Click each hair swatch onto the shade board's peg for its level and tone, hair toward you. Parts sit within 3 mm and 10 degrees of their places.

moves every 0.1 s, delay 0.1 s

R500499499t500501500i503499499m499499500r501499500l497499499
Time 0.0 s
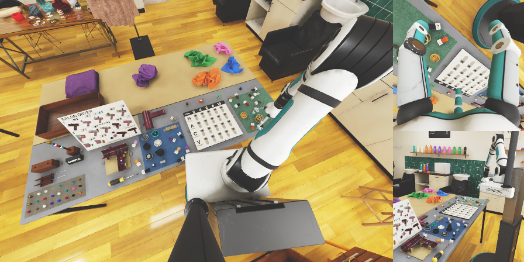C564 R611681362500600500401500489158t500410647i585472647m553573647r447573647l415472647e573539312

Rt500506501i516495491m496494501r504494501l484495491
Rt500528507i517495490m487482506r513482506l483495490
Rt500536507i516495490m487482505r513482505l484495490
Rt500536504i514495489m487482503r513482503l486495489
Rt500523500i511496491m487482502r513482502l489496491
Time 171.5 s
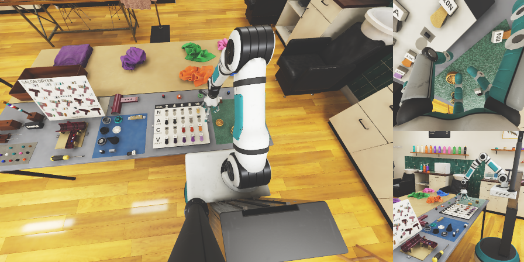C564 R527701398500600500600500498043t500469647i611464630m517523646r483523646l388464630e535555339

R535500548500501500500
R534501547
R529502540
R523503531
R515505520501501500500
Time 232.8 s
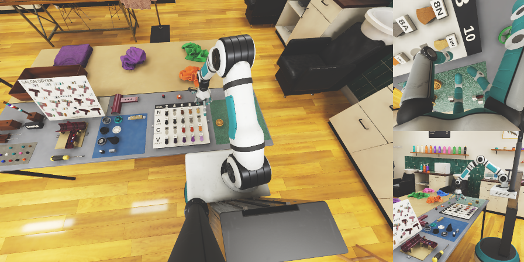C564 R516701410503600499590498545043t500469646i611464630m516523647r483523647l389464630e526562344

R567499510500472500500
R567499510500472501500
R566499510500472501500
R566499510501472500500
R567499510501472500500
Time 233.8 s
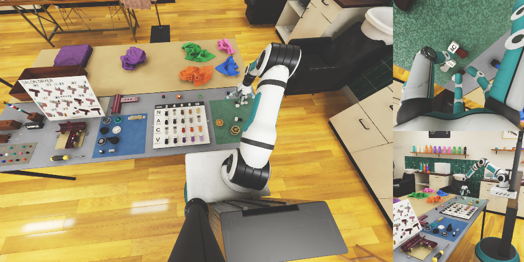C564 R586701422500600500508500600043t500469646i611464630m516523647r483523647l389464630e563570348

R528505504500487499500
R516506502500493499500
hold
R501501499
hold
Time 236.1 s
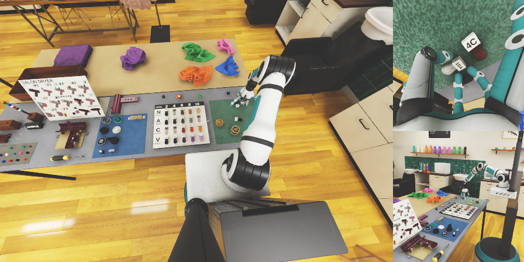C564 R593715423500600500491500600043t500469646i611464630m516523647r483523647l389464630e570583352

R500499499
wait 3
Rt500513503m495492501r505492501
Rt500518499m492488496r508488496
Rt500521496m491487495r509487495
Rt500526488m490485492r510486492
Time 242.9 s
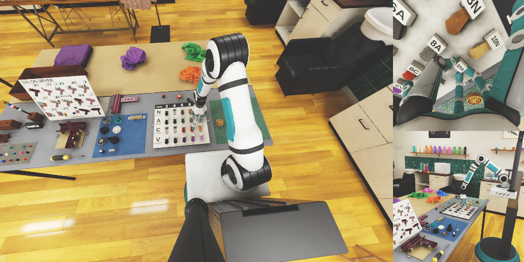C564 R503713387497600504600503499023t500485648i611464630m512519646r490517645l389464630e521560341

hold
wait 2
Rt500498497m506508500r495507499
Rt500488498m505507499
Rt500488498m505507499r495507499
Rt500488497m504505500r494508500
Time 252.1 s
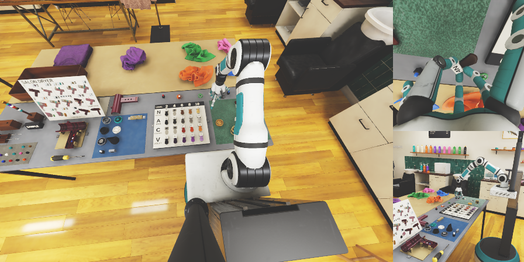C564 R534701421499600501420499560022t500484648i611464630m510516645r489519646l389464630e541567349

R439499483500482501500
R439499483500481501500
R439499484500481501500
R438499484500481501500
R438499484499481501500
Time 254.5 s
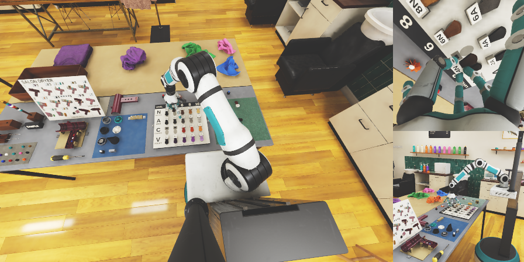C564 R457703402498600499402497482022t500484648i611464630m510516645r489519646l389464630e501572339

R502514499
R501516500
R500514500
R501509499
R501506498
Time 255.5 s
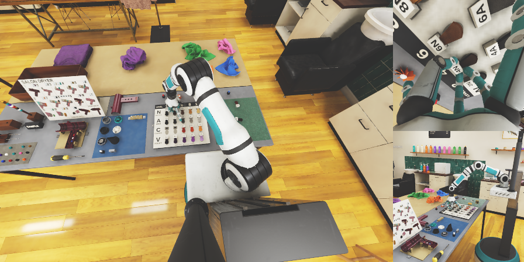C564 R457713402497600499402497482022t500484648i611464630m510516645r489519646l389464630e499578342

R502516499
R502516499
R501514499
R501508499
R502502499
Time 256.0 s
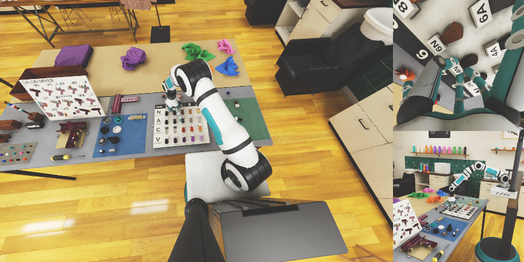C564 R456713403498600499402497483022t500485648i611464630m510517645r489520646l389464630e498580343

R502499499
R502497499500500500500
R502496499
hold
hold
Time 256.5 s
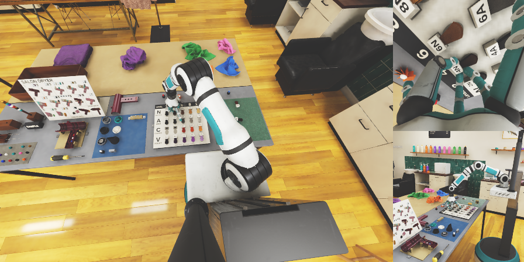C564 R457713401498600499402498483022t500485648i611464630m509517645r489520646l389464630e499578341

Rt500495497m505507499r494508499
Rt500488498r495507499
Rt500488498m506507499r495507499
Rt500486497m507509500r496505500
Rt500490500m504503502r498500501
R500500499t500495501m502500502r500497501
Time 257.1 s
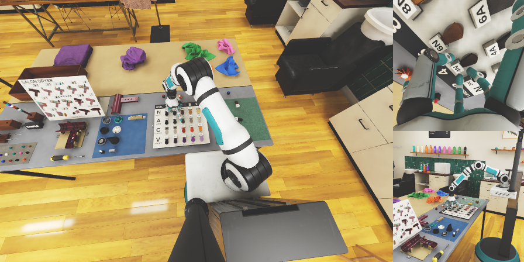C564 R457712402498600499402498483042t500472645i611464630m515524644r484527645l389464630e499578341

Rt500500502m500497502
hold
Rr500498501
Rt500501500r500499500
Rr500499500
hold
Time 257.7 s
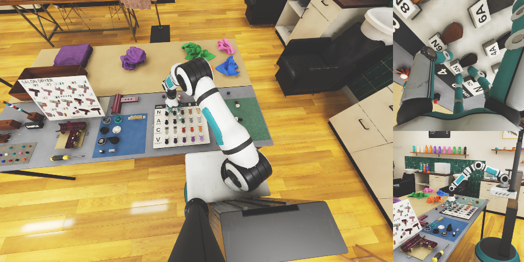C564 R457712402498600499402498483043t500469646i611464630m517523646r483523647l389464630e499578341

R501498499
R501493499
R502486499
R508479500
R516475502
R531479504
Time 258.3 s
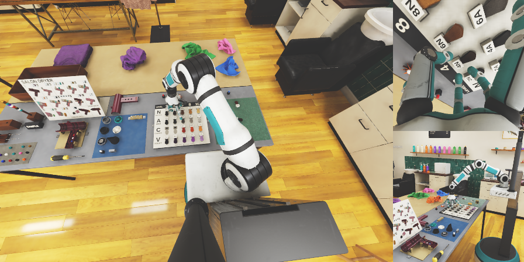C564 R459706402498600499402498482043t500469646i611464630m517523646r483523647l389464630e501574340

R546486505
R558492507500500499500
R564496508
R566499508
R566499508
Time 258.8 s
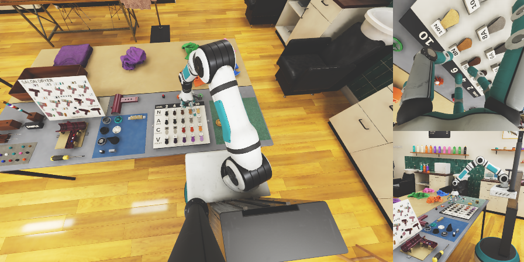C564 R487701406498600499402498482043t500469646i611464630m517523646r483523647l389464630e513565341

R566499509
R566499509
R566499508501500499500
R566499508
R566499508
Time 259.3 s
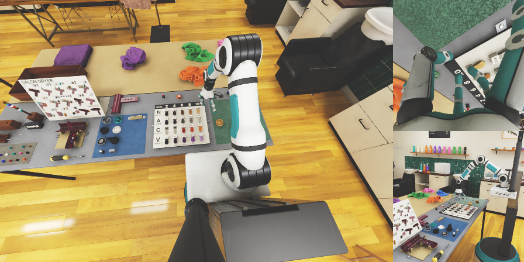C564 R522701411498600499402498482043t500469646i611464630m517523646r483523647l389464630e531562344

R566499509
R566499509
R566499509501501499500
R566500508
R564501508
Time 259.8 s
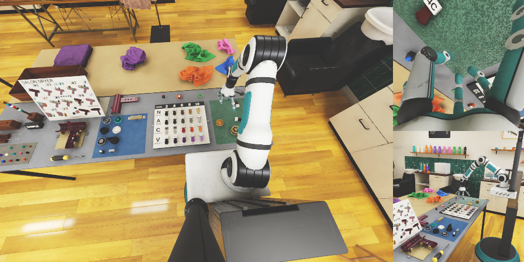C564 R557701416499600500401499483043t500469646i611464630m517523646r483523647l389464630e549563346

R555502507
R543504505500500499500
R528505503
R516506501
R506503500
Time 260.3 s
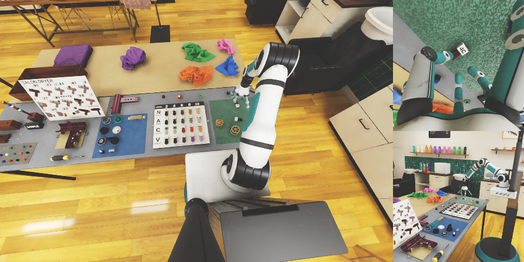C564 R581703420499600500401499483043t500469646i611464630m517523646r483523647l389464630e562570348

R502501499
R500499499
hold
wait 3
R499499499
hold
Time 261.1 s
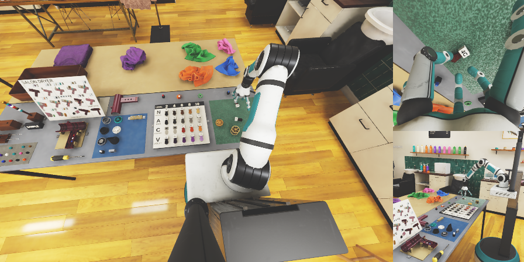C564 R582704420500600500401500483043t500469646i611464630m517523646r483523647l389464630e563571348

R499499499
hold
hold
R501508495
R501516490
R502519490
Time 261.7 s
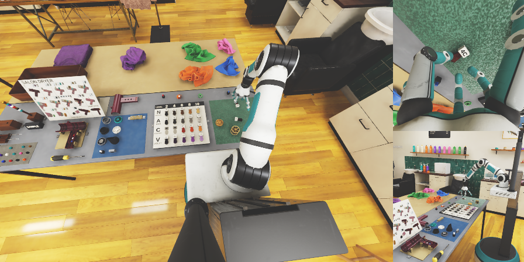C564 R582705419500600500401500483043t500469646i611464630m517523646r483523647l389464630e563571349

R501517493
R501515496
R500511498
R500506500
R500503499
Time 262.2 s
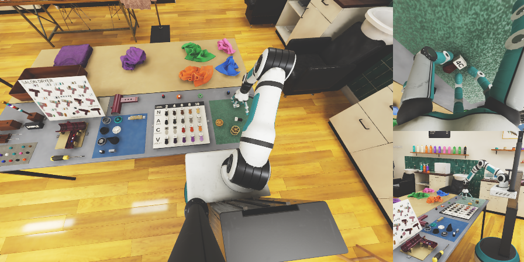C564 R582714416500600500401499483043t500469646i611464630m517523646r483523647l389464630e564576350

R500500499
hold
hold
Rt500513503m495492501r505492501
Rt500518499m492489497r508488497
Rt500521496m491488496r509487496
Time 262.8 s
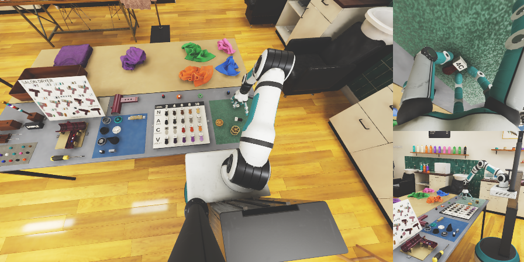C564 R582715416500600500401500483040t500471647i611464630m516522647r484522647l389464630e564576351

Rt500526488m490486492r510486492
Rt500526487m489484490r511486491
Rt500526486r510484489
Rt500527484
Rm490483489
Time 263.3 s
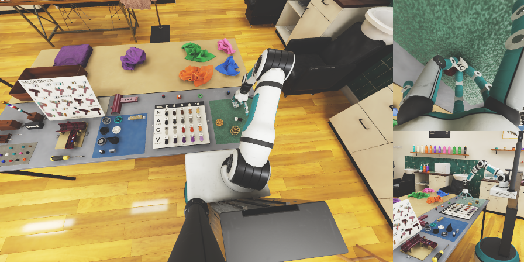C564 R582715416500600500401500483023t500485648i611464630m512519647r490517646l389464630e564576351

hold
Rm491481489r509482488
hold
hold
R500494499
R499487499
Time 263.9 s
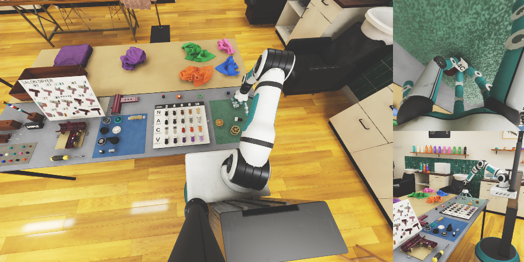C564 R582715416500600500401500483023t500486648i611464630m512520647r490517646l389464630e564576351

R497478498500502500500
R491472495500506500500
R478473490500517500500
R464479483500528500500
R453487479500535500500
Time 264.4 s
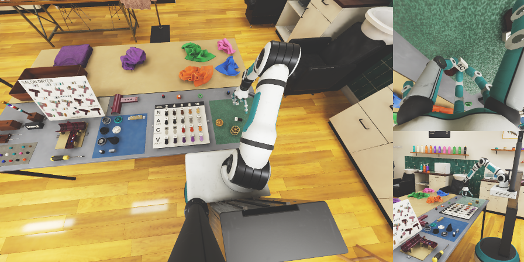C564 R577704414500600500400500496023t500486648i611464630m512520647r490517646l389464630e561567346

R448493478500539500500
R446498477500541500500
R447499476500541501500
R448499476499540501500
R449499477499540501500
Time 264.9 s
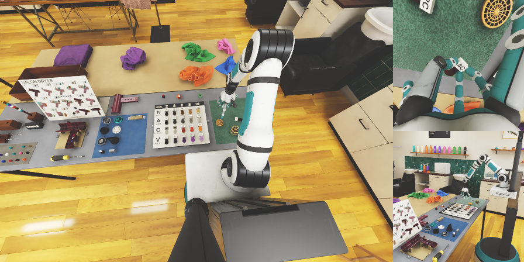C564 R550701403501600501422500562023t500486648i611464630m512520647r490517646l389464630e547556341

R449499477500540501500
R450499477500540501500
R450499478500539501500
R450500478500539501500
R450500477500540501500
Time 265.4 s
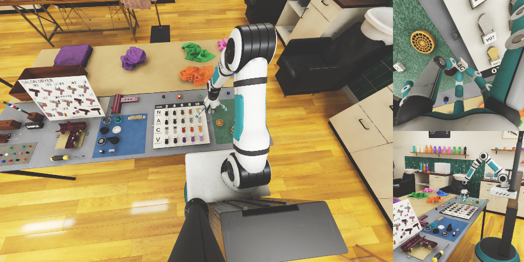C564 R522701391501600501484500599023t500486648i611464630m512520647r490517646l389464630e532552336

R451499477500539501500
R452498479500538501500
R452499478500538501500
R451499478499539501500
R451499477499539501500
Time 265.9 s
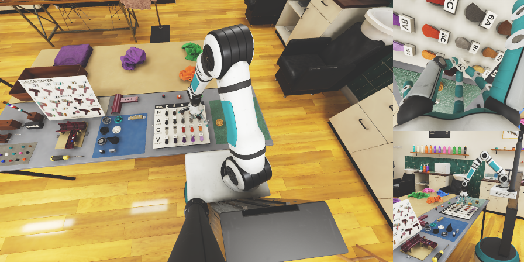C564 R495701379501600501554499584023t500486648i611464630m512520647r490517646l389464630e517551330

R450499478500540500500
R450499478500540500500
R455500479500536501500
R461501482500531501500
R472501487500523501500
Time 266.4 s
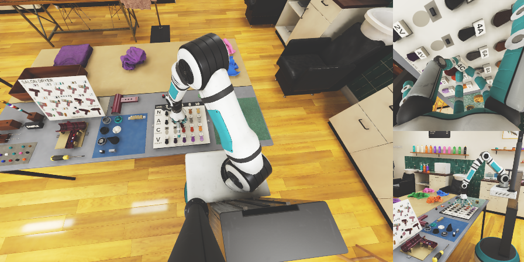C564 R468701367501600500596499528023t500486648i611464630m512520647r490517646l389464630e503553324

R482501492500515501500
R492501495500508501500
hold
hold
R501499499
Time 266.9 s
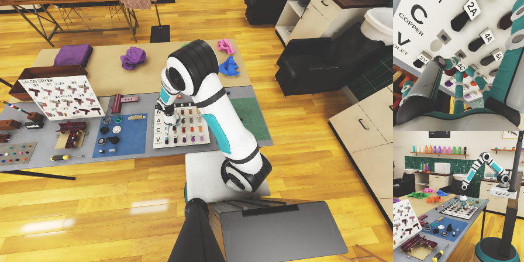C564 R459702363500600500600500503023t500486648i611464630m512520647r490517646l389464630e498554322

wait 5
R502499499
hold
hold
R501506500500501499500
R501514500499501499500
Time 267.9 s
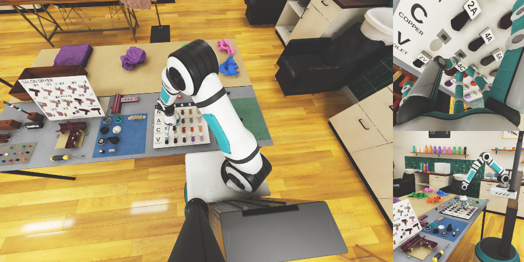C564 R459702363500600500600500503023t500486648i611464630m512520647r490517646l389464630e498554322

R500516499
R501513499500501500500
R501509499
R501506499
R501505499
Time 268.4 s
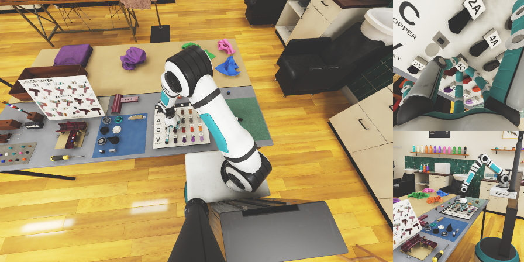C564 R459710363502600499600499501023t500486648i611464630m512520647r490517646l389464630e495560325

R501505499
R501507499
R501509500
R501511500
R501515499
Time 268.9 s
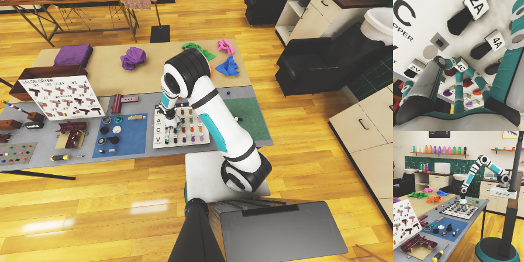C564 R459713363501600499600499501023t500486648i611464630m512520647r490518646l389464630e494562326

R501515499
R501513499
R501507499
R501501499
R501497499
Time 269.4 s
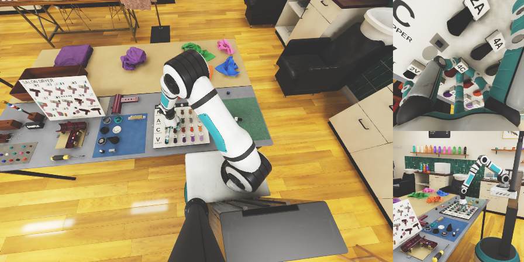C564 R459713364502600499600498501023t500486647i611464630m512521646r491518645l389464630e493563327

R502496499
R502496499
R501496499
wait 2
Rt500497497m504506500r495507499
Rt500488498m506508500
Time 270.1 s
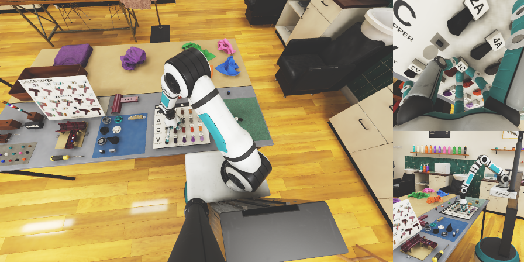C564 R459712363501600499600499501023t500486648i611464630m512521647r491518646l389464630e495561326

Rt500488498m505507499r495508499
Rt500487496m504505499r494508500
Rt500488501m501499500r497502502
Rt500494502m500496501r498499502
Rt500498503r500497502
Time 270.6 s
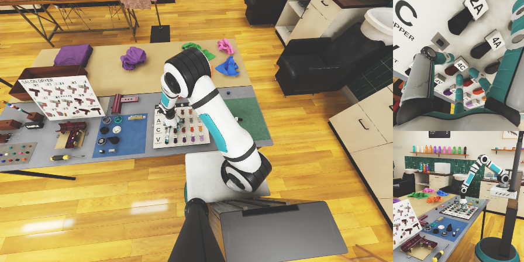C564 R459712363501600499600499501047t500471644i611464630m518528646r484527645l389464630e495561326

Rt500502501r500497501
Rr500498500
Rm499499500
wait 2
R501493500
R502486500
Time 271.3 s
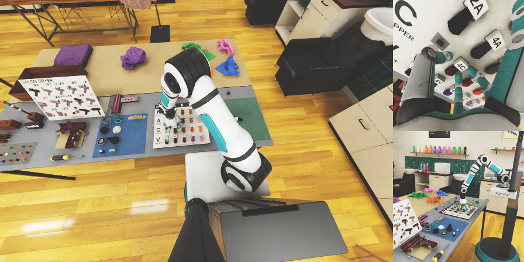C564 R459712363501600499600499501043t500469647i611464630m517524647r483523646l389464630e495561326

R508480500500498500500
R516477501500495500500
R531480504500490500500
R545487507500485500500
R556493508500482500500
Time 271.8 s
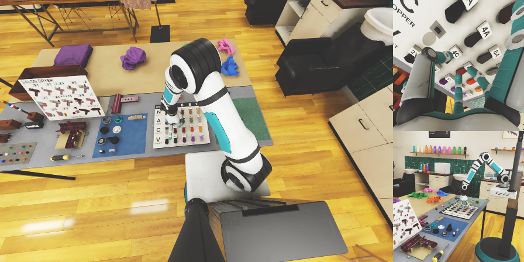C564 R466702364501600499600499509043t500469647i611464630m516523647r483523646l389464630e501553323

R562497509500480500500
R564499510500479500500
R565499509500479500500
R565499509501479500500
R564499509501479500500
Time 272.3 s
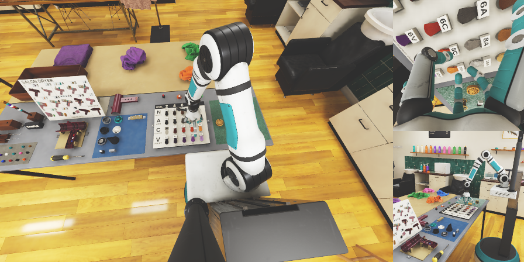C564 R498701369501600499589500545043t500469647i611464630m516523647r483523646l389464630e518548327

R564500509500479499500
R564500510500479499500
R565499510500479499500
R565499510501478500500
R565499510501478500500
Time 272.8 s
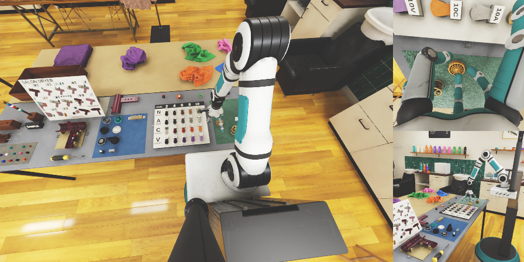C564 R533701375500600500565500576043t500469647i611464630m516523647r483523646l389464630e538546331

R565500510500479499500
R564500510500479499500
R562501510500479499500
R554502509500482499500
R543504507500486499500
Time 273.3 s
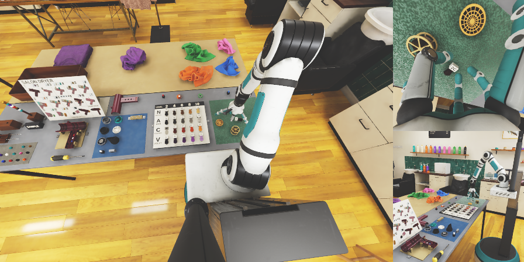C564 R567701381499600500531500595043t500469647i611464630m516523647r483523646l389464630e557549333

R528505505500491499500
R515506502500495499500
R506504500
hold
hold
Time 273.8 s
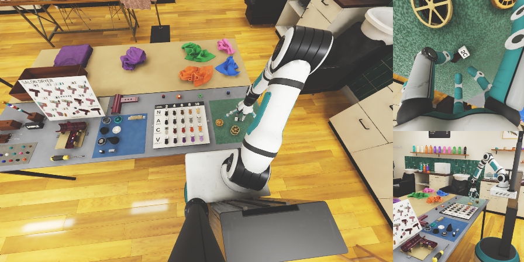C564 R580704383500600500516500599043t500469647i611464630m516523647r483523646l389464630e564553335

hold
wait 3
R499499500
hold
hold
hold
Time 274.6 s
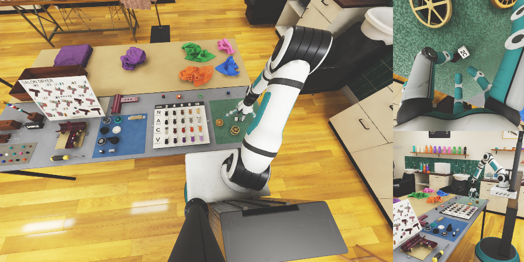C564 R580704383500600500516500599043t500469647i611464630m516523647r483523646l389464630e564553335

R496508500500499500500
R492516501
R492519502
R494518501
R497515499
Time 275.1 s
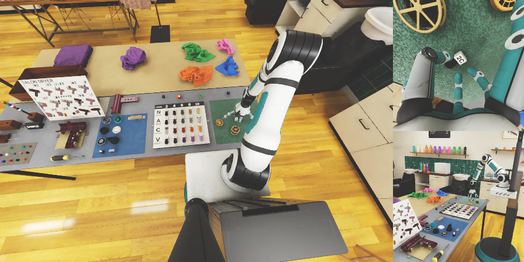C564 R577711384500600500515500599043t500469647i611464630m516523647r483523646l389464630e564557338

R499510499
R500506499
hold
R500501499
hold
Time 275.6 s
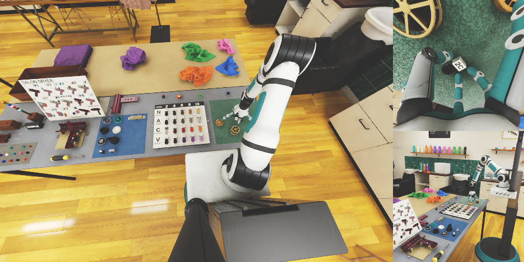C564 R577715384500600500515500599043t500469647i611464630m516523647r483523646l389464630e564561341

hold
hold
Rt500513503m495492501r505492501
Rt500519498m491487496r508488497
Rt500522495m491486495r509488496
Rt500527486m489485490r510486492
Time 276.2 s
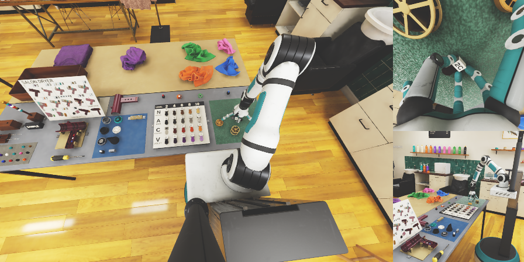C564 R577715384500600500515500599025t500481648i611464630m512518647r488516646l389464630e564561342

Rt500528485m489484490r511485490
Rm489483489r511484489
Rt500524486
Rm489481489
hold
hold
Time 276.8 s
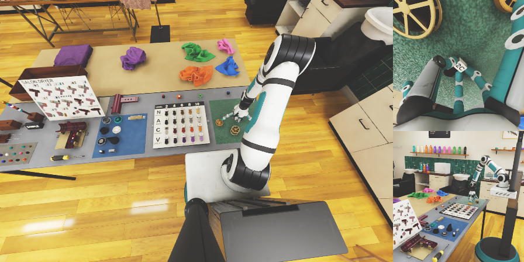C564 R577715384500600500515500599023t500484648i611464630m512519647r490517646l389464630e564561342

R501493499
R500486499
R497478499500501500500
R490473498500503500500
R475473495500507501500
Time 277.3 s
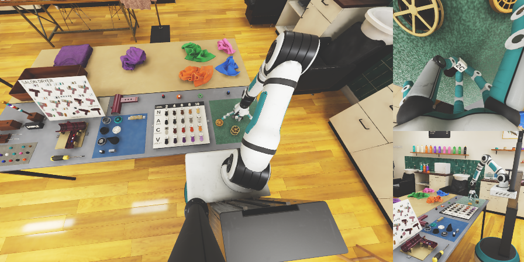C564 R576710384500600500516500599023t500484648i611464630m513519648r490517646l389464630e563557339

R460478493500512501500
R447487490500516500500
R440494489500518500500
R437498489500519501500
R437500489500520501500
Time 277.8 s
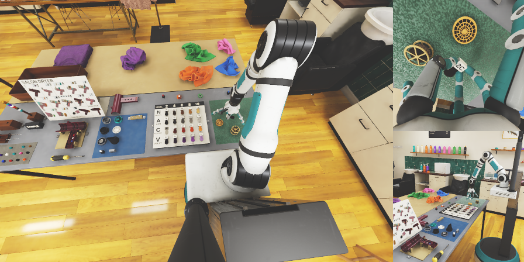C564 R554701380500600500538500592023t500484648i611464630m513519648r490517646l389464630e549548333

R437500489500520501500
R437499489500519501500
R437499489500519501500
R437500489500519501500
R437500489500519502500
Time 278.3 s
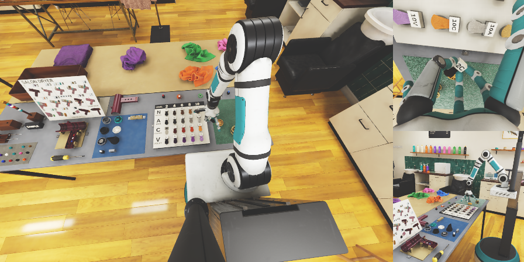C564 R523701375500600500566500575023t500484648i611464630m513519648r490517646l389464630e530547330

R437499490500520502500
R437499490500520501500
R436499489500519501500
R436500489500519501500
R437499489500520501500
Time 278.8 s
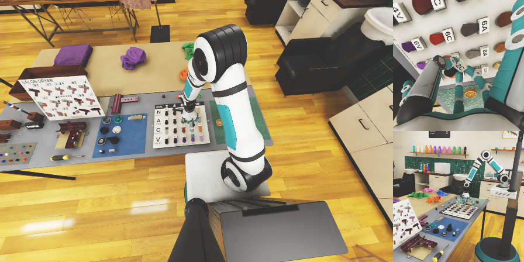C564 R485701369500600501590500543023t500484648i611464630m513519648r490517646l389464630e512549326

R438499489501520501500
R440499490501519501500
R448500491500516501500
R459501493500513502500
R473502495500509502500
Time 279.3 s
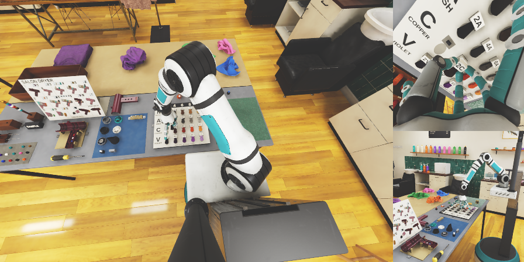C564 R453701363500600501600499510023t500484648i611464630m513519648r490517646l389464630e496556321

R484502496500505501500
R493501498
hold
hold
hold
